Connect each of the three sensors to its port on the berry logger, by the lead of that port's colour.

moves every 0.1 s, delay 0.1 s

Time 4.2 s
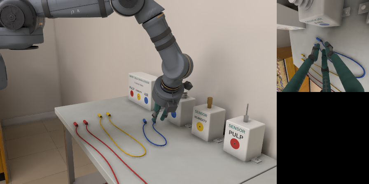C516 R521589475487578562593531481021e495486425

R496505520500501500500
R496508523
R496512521500501500500
R497514516
R499512509
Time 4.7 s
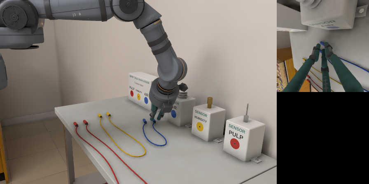C516 R518595487487578562593532480019e494490433

R499510505
R500506502
R500503501
hold
hold
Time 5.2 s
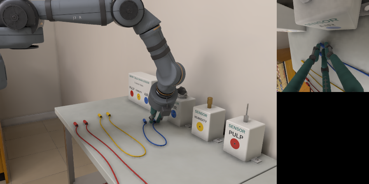C516 R518597487487577562593532480019e494493434

hold
R500502501500500500491
R500502501500500500491
R500502501500500500491
R500502501500500500492
R500502501500500500492
R500501501500500500492
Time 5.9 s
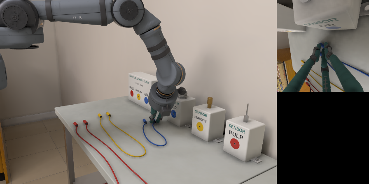C516 R518597487487577562593532480015e494493434

hold
hold
R500492499500501500500
R499483498500503500500
R498477494500509501500
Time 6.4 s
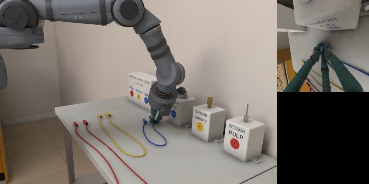C516 R518594487489577562592531477015e493488434

R497476490501515502500
R497480488501517502500
R497486488501517502500
R497491489501518502500
R498494489501518502500
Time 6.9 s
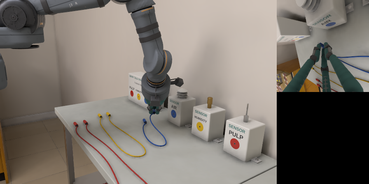C516 R517584481507576564579535450015e489473430

R499497490501518502500
R500498491501518502500
R501500493500518502500
R502501494500518502500
R502503495501519502500
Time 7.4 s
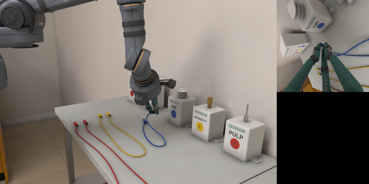C516 R517583476524576560559538428015e485470431

R503504496501519501500
R505505498500518501500
R507506499500518502500
R509506502501518502500e499504518
R510506503501517501500
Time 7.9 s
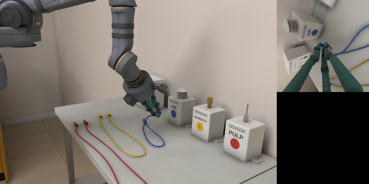C516 R520586475543576548526541413015e482472438

R511506504500513501500
R511504506500508501500
R508502506500504500500
R506501503
hold
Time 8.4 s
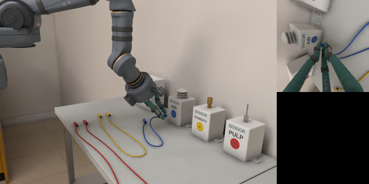C516 R524588478549577542513541410015e481474445

hold
hold
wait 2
R503499501
R506498502499501501500
R507498502
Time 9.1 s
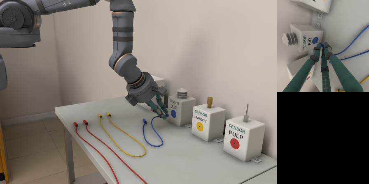C516 R526588478548577541512541409015e481473445

R506498503
R506499503500501500500
R505500503
R503500503
R503500502
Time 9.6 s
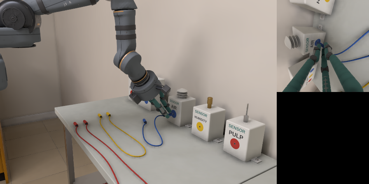C516 R529588480549577540511540409015e481473447

R503500501
hold
hold
R504499502
R507499503501500499500
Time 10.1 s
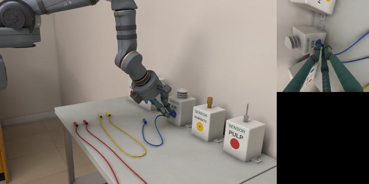C516 R529588480548578541511540409015e481473447

R510499504501501498500
R511498505501501497500
R513497506502501496500
R514497506
R513497506502501497500
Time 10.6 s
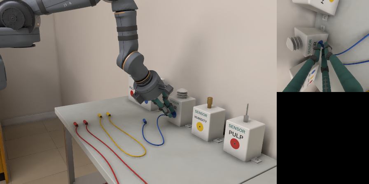C516 R531588481549577541511541410015e481474448

R514496506
R515496506502501496500
hold
hold
R510497504501501497500
R507498503500500499500
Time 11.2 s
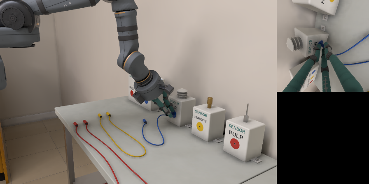C516 R532588482549577541511541409015e481474448

R504499501500500500500
R501500500500500500500
R499500499
R498501499500500500500
hold
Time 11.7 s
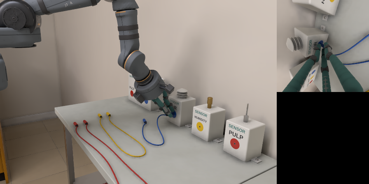C516 R532588482549577541511541409015e481474448

hold
R498500499499500501510
R498500499499500501507
hold
R500500500
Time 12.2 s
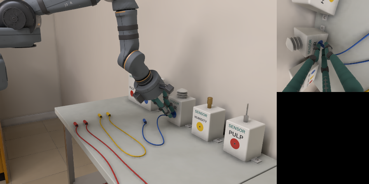C516 R531588481548578540511540409022e481473448

R498497498500499500500
R494491495500498500500
R489487492500494500500
R487486490500488499500
R487488489500483499500
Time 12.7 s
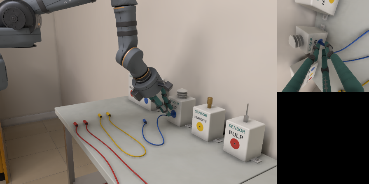C516 R527583478545577544520540410022e481468442

R488492491500481499500
R489495492500481499500
R489497493499481498500
R489498494499481498500
R490499494500481499500
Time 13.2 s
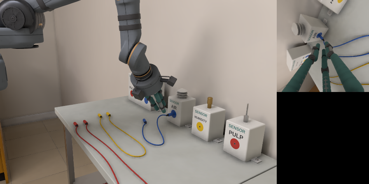C516 R521580474529577556552537423022e484466430

R491501493500481499500
R491502493500481499500
R491503495500481499500
R491504496500482499500
R491506496499482499500
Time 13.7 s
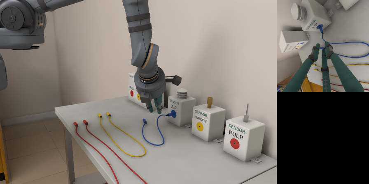C516 R516581470510577563576535446022e489469422

R491508496499481498500
R492508498500482498500
R492510500500483499500
R493511501499485499500
R495511503499488499500
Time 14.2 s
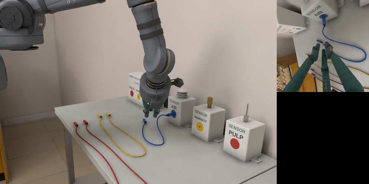C516 R512585469492577563590533471022e492476421

R497509503500492499500
R498506503
R500503502
hold
hold
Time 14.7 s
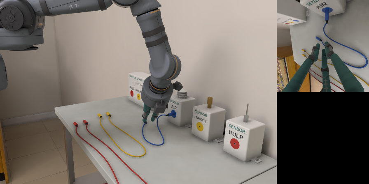C516 R511589471487578562593532480022e493479422

R500500500
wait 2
R499502507500500500497
R498504515
R496507522
R496509525
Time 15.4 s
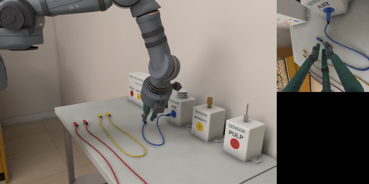C516 R510590476487578561593532480019e493481426

R496512524500501500500
R497514519
R498513512
R499510506
R500506502
